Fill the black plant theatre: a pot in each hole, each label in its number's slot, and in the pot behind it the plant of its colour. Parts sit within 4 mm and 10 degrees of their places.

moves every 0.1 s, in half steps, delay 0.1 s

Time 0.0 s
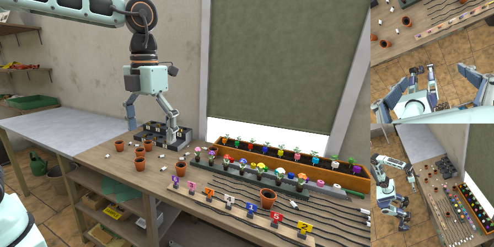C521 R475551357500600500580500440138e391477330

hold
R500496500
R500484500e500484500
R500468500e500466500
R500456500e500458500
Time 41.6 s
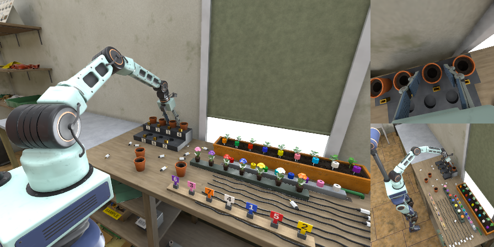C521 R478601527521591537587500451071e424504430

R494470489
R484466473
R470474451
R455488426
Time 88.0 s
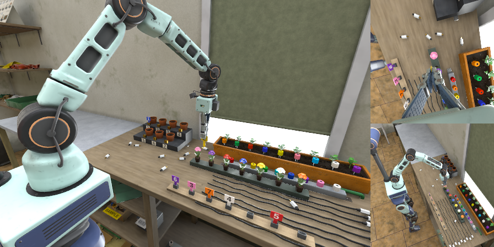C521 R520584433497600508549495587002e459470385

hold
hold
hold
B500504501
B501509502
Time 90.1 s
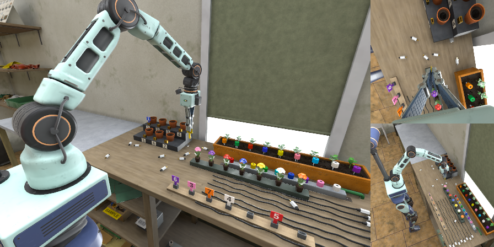C521 R501583459497600509549494587002e449472397

R436498591501500499500
R436498591
R436498591504500499500e469522543
R437498590
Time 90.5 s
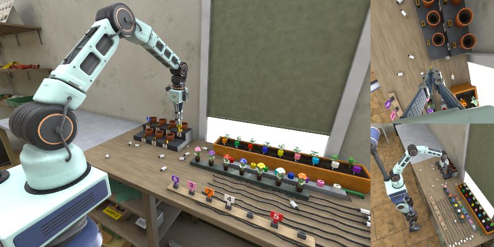C521 R487583479498600510549493587002e443476406

R436498591
R436498591503500500500
R438500588
R438498588503500500500
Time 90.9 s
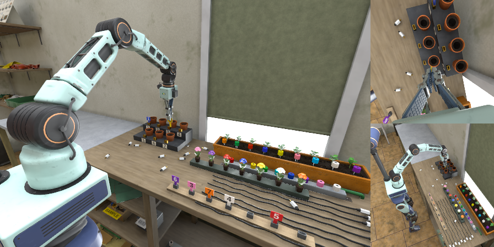C521 R473582499498599511549491587002e438485416

R436500591
R437500590504500499500
R441506585
R448512575
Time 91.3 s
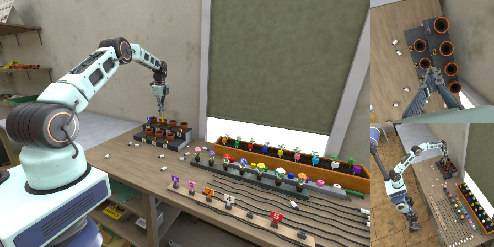C521 R459583519499599512549490587002e433500427

R464524554
R482528530
R494518511
R500508503
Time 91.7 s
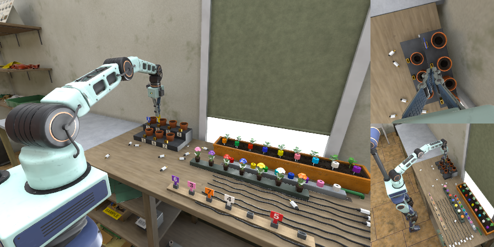C521 R454588526499599512549490587002e432512433

R500504500
hold
hold
hold
R497508500
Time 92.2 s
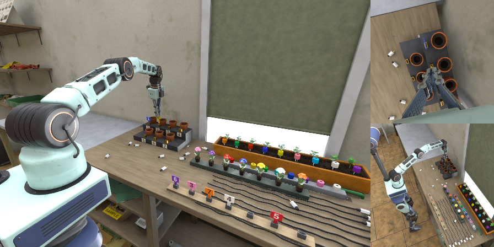C521 R454588526499599513549489587002e432512433

R496516499
R497522500
R500522500
R500522500
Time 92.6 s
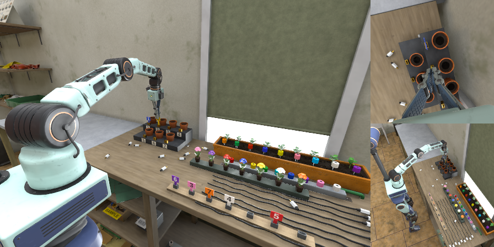C521 R453593526499599513549489587002e431512433

R501520499
R501514499
R501508499
hold
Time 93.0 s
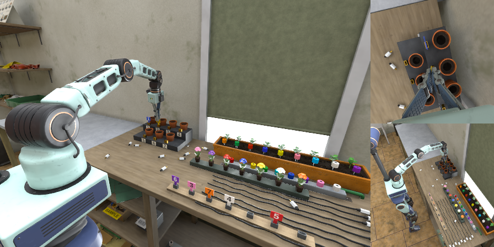C521 R453595526499599513549489587002e431513433

hold
R503504500499500499510
hold
hold
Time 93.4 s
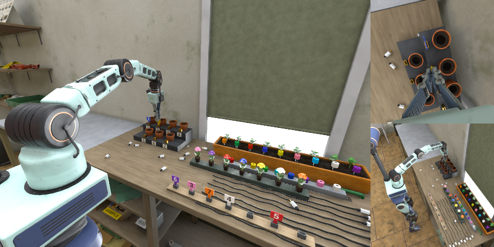C521 R453596526499599513549489587014e431513433

hold
R497490500
R497480500
R504470490
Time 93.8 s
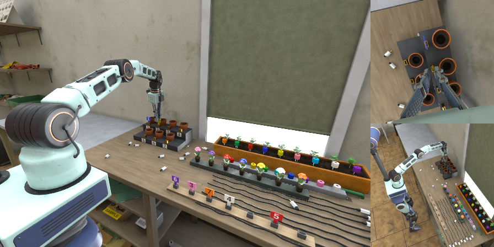C521 R453594526499599513549489587016e431513433

R511468472
R521472448500500503500
R530484421501500504500e507400450
R537496402500500506500
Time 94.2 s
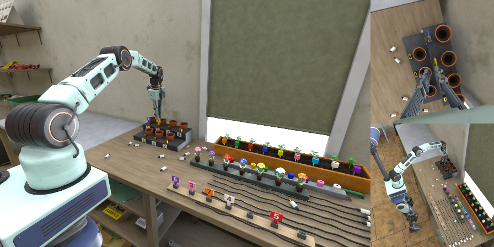C521 R457589516498599513549489587016e432496425

R539502395500500506500
R537508396499500507500
R536510398499500507500
R539510398499500507500
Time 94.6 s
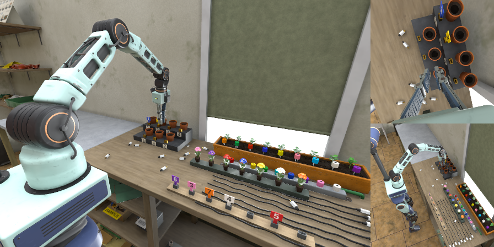C521 R465589495494599514549491586016e436482415

R539510398499500507500
R537510396499498507500
R537508399500498508500
R537508399500500508500
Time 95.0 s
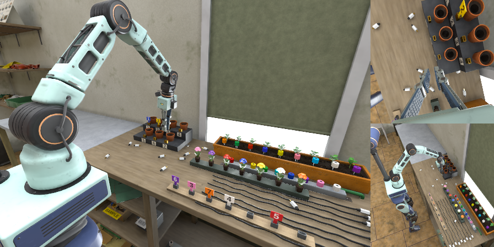C521 R474592470488598515549493587016e444471399

R539508401499500507500
R537508399499500507500
R537508399499500507500e519486457
R539508398499500507500e519488460
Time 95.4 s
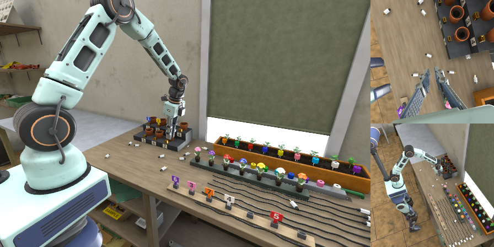C521 R482593447482597516550495586016e449467388

R539508401500498506500e524492459
R540508399501500507500e527494459
R537508399500500508500e527498462
R537510399499500507500
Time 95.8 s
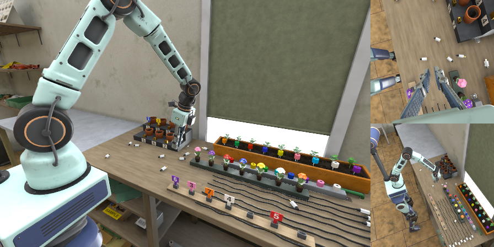C521 R491595425477596517550497587016e455465378

R540510399500500506500
R539508401500498506500
R539508398499498507500
R536512404500500506500
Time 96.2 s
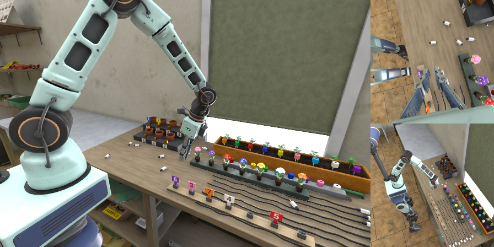C521 R499597403472595517549499587016e462466370

R535520408500500503500
R526526428499500501500
R517530460499500501500
R510526484
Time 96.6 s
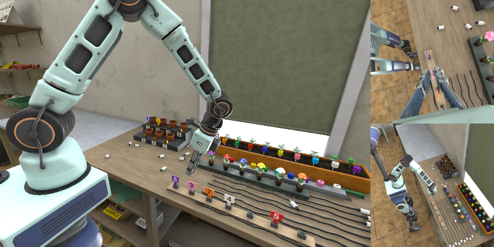C521 R505602387470594517550500587016e468470364

R503516494
R500508500
R499502501
hold
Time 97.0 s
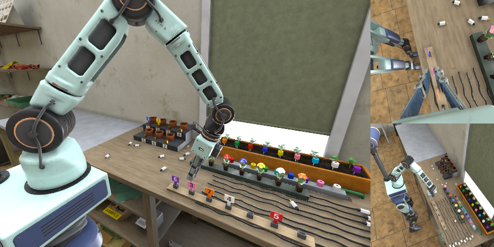C521 R505604386470594517550500587016e470471364

hold
R500512500
R500526500
R500532500
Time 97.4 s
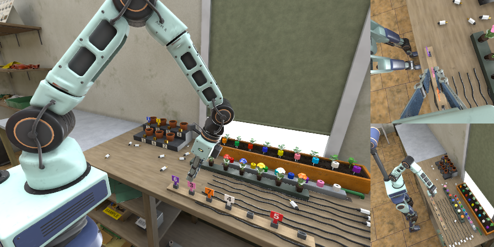C521 R505607386470594517549500587016e471472365

R500532500
R500522500
hold
R500502500
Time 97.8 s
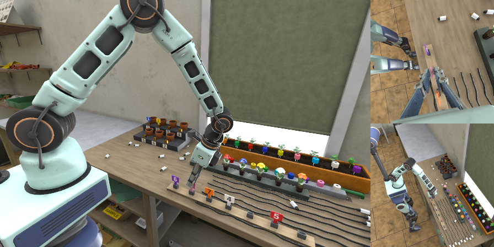C521 R505612386470594517550500587016e474475365

R500500500500500500484
hold
hold
hold
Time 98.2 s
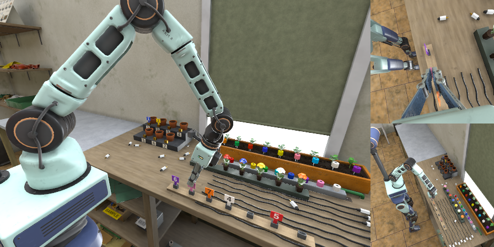C521 R505612386470594517550500587002e474475365

hold
hold
R500498500
R500488500
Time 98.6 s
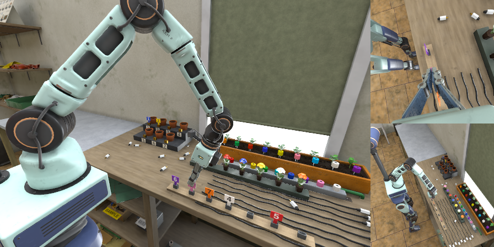C521 R505612386470594517550500587002e474475365

R500474500
R499460504
R496450516
R488454547
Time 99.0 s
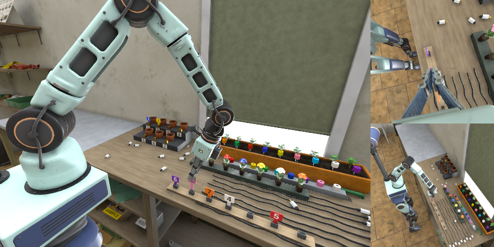C521 R505604388470594517550500587002e469471365

R481462577e468482533
R477472595
R473480605501500499500
R473484605
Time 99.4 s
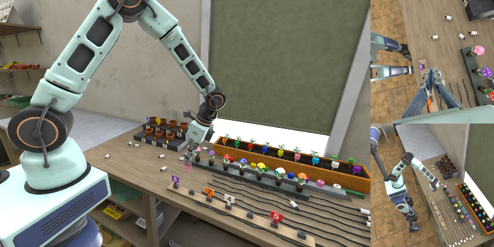C521 R500597407471594517549500587002e463468372

R474484606503500500500
R474486609
R474486606503500500500
R473486605
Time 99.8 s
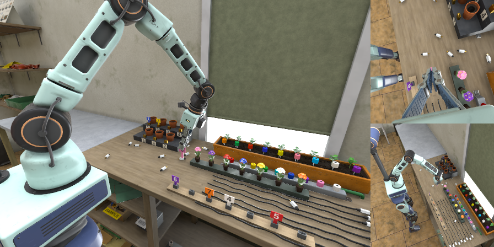C521 R495594428471594517549499587002e461469379

R471484606
R473484608
R473486608504500499500
R473486608
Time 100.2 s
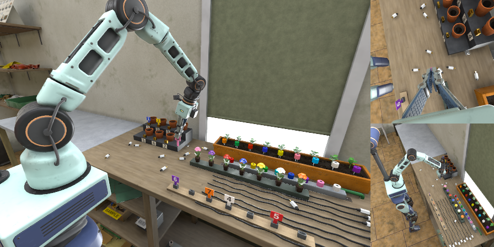C521 R488590455471594518549498587002e458473391

R474486603e485526550
R475484605
R474484606
R474486606504500499500
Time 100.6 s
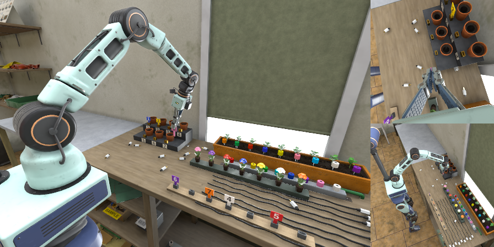C521 R483587475471594519549497587002e456478399

R474486606
R473486608
R475488605
R477494601
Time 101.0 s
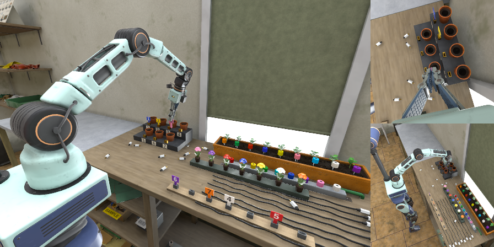C521 R478584499472594520549496587002e454489412

R480502589504502499500
R486514560
R493522533503500500500
R499518513
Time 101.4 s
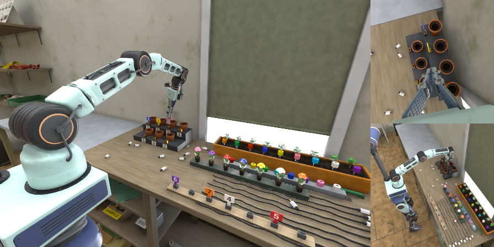C521 R473587516473594521549495587002e452508424

R501510504
hold
hold
hold
R497508500
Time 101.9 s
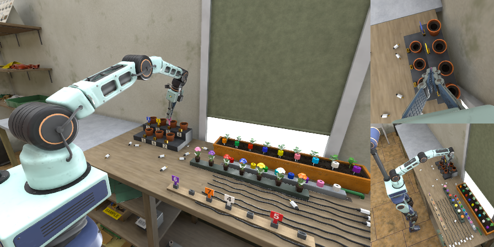C521 R474588516472594521549495587002e453509424

R497518500
R499522501
R500522500
R500522500
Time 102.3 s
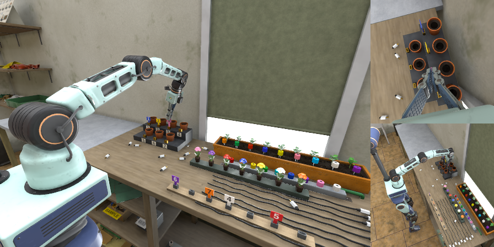C521 R473592516472594521549495587002e453510424

R500520500
R500514500
R501508499
R501504499
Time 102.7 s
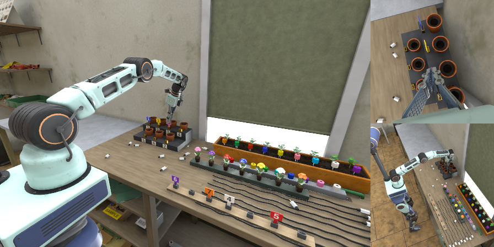C521 R473595516472594521549495587002e453511425

hold
hold
R500502500500500500500
hold
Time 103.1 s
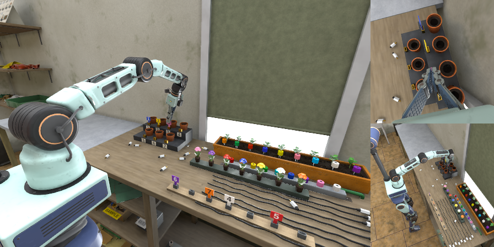C521 R473595516472594521549495587002e453511425

hold
hold
R500500500
hold
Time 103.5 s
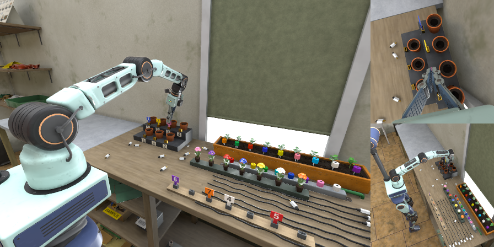C521 R473595516472594522549495587002e453511424

hold
hold
R500500500500500500510
hold
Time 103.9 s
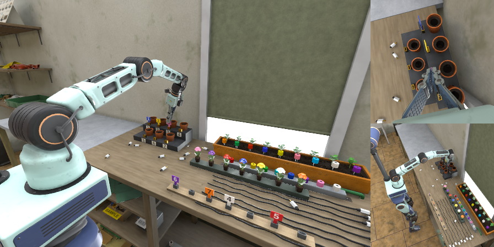C521 R473595516472594521549495587002e453511424

hold
hold
R500498500
R500488500
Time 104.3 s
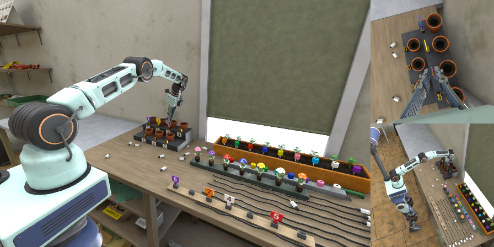C521 R473595516472594521549495587016e453511424

R503476497499500499500
R510460482
R515452462
R529460433
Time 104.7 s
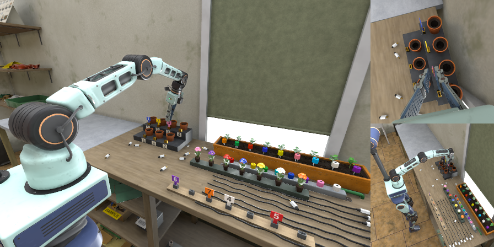C521 R474590515473594521549495587016e453507423

R539480412
R543496402497500500500
R543504402
R543508402
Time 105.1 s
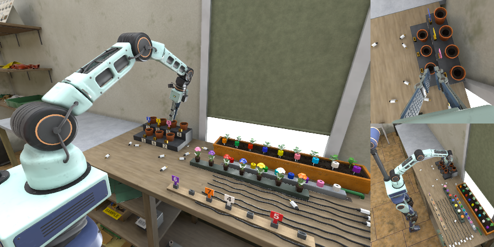C521 R483585494473594521549495587016e457488408

R542510401497500500500
R543512399496500499500
R544512401
R543510402e511476460
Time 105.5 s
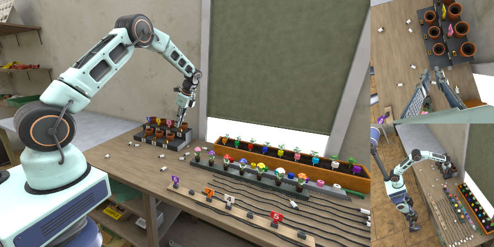C521 R492587472474594520550496587016e460480397

R546510399496500499500
R543510402
R544512401
R544512401497500500500
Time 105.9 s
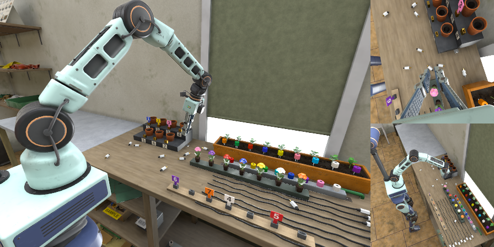C521 R501589453474595519550496587016e462476390

R544510401496500499500
R543512399
R543512402
R544510401497500500500
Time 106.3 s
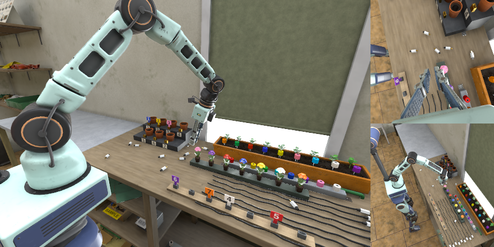C521 R511592428475595517550498587016e467474378

R544510403
R543512402496500499500
R543512399
R543510399e521508470
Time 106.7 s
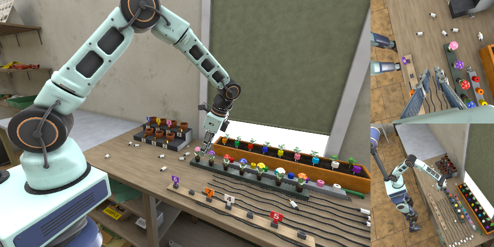C521 R521594406475596515550499587016e472475370

R544510401499500499500
R546512402
R544514401
R542520406497500500500
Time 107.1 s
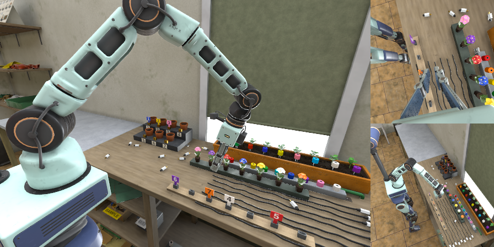C521 R530597384475596515550499587016e478478362

R536524421
R522530449499500499500
R511530474
R504520493
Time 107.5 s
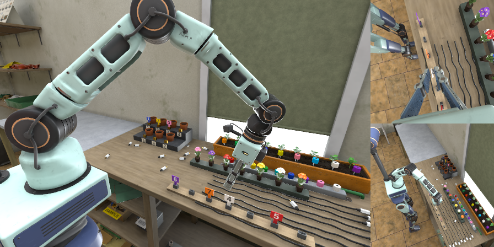C521 R537602369476596514550500587016e483483357

R501510499
hold
hold
hold
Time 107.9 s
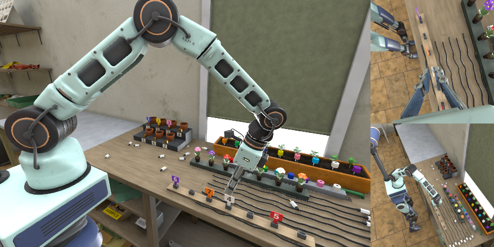C521 R537604368476596514550500587016e483484357

R500514500
R501526499
R503534500
R501532501
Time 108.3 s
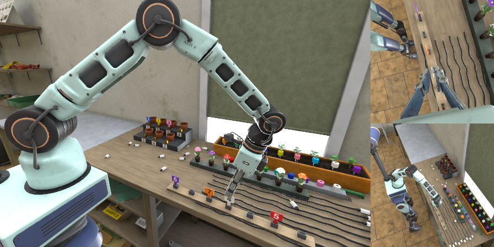C521 R537608368476596514550500587016e485485357

R500522500
R500510500
hold
hold
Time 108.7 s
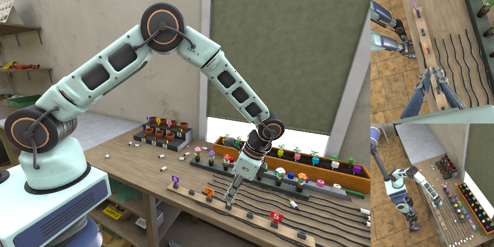C521 R537612368476596514550500587016e487488357

R500500500500500500484
hold
hold
hold
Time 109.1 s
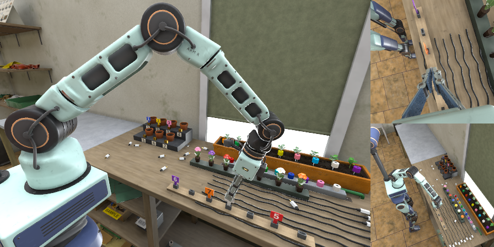C521 R537612368476596514550500587002e487488357

hold
hold
R500498500
R500488500
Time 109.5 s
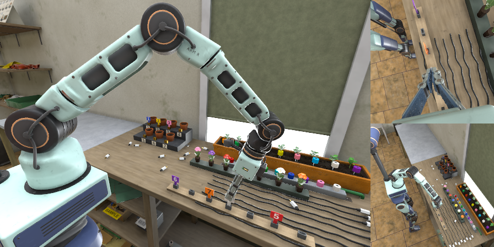C521 R537612368476596514550500587002e487488357

R499474499
R499454501
R497438509
R489430531e466464520
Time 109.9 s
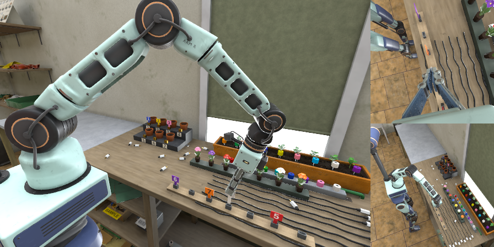C521 R537603369476596514550500587002e483483357

R479432555500498500500
R472444579
R471458589
R468474595501500501500
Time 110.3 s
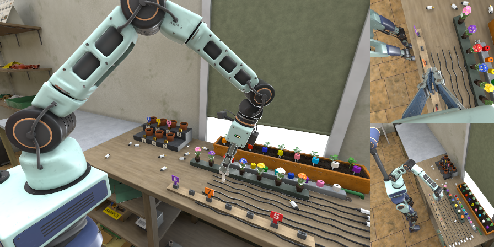C521 R532590384477596513549500587002e475475364

R465482601
R465488598
R468490598503500500500
R468490598
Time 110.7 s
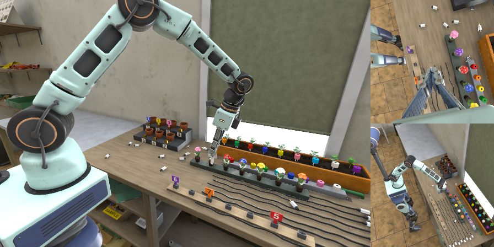C521 R524587407476596514549499587002e470473372

R468490598
R467490599501500499500
R465492601
R467492599
